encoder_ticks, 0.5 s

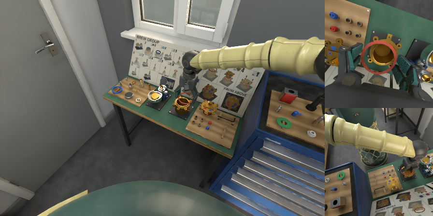R joints 106 0 59 81 113 64 -106, 745 214 860, -1 -1 -100, 5 100 -1, 88. Torso joints 624. Camera 120 37 1471, 60 31 -74, 46 -89 0
3250,2043,2719,2965,3337,2777,844,88,624

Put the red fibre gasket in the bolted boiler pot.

3235,2023,2720,2938,3331,2774,843,83,624
